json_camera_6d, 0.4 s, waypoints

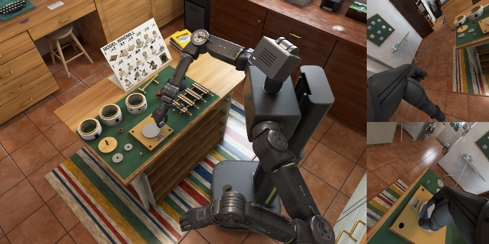R -109 11 1406, 7 54 84, -72 61 -33, 17, tips 12 18 105, 12 58 106, 5 38 54, -9 36 48, -19 35 43. L 48 334 902, 3 61 79, 100 2 -6, 81, tips 13 10 103, 18 -89 104, 3 -90 105, -11 -90 102, -24 -88 86. Base. Camera 1226, -3 -60 -80
{"right": {"position": [-0.109, 0.011, 1.406], "rotation": [0.690, 0.579, -0.435, -0.720, 0.609, -0.332], "gripper": 0.017, "thumb": [0.012, 0.018, 0.105], "index": [0.012, 0.058, 0.106], "middle": [0.005, 0.038, 0.054], "ring": [-0.009, 0.036, 0.048], "little": [-0.019, 0.035, 0.043]}, "left": {"position": [0.048, 0.334, 0.902], "rotation": [0.050, -0.795, 0.605, 0.998, 0.020, -0.057], "gripper": 0.081, "thumb": [0.013, 0.010, 0.103], "index": [0.018, -0.089, 0.104], "middle": [0.003, -0.090, 0.105], "ring": [-0.011, -0.090, 0.102], "little": [-0.024, -0.088, 0.086]}, "base": [0.000, 0.000, 0.000]}

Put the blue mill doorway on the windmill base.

{"right": {"position": [-0.120, 0.056, 1.387], "rotation": [0.637, 0.344, -0.690, -0.704, 0.624, -0.339], "gripper": 0.002, "thumb": [0.013, 0.028, 0.103], "index": [0.014, 0.047, 0.103], "middle": [0.005, 0.038, 0.054], "ring": [-0.009, 0.036, 0.048], "little": [-0.018, 0.035, 0.043]}, "left": {"position": [0.049, 0.334, 0.903], "rotation": [0.050, -0.796, 0.604, 0.998, 0.019, -0.058], "gripper": 0.081, "thumb": [0.013, 0.010, 0.103], "index": [0.018, -0.089, 0.104], "middle": [0.003, -0.090, 0.105], "ring": [-0.011, -0.090, 0.102], "little": [-0.024, -0.088, 0.086]}, "base": [0.000, 0.000, 0.000]}
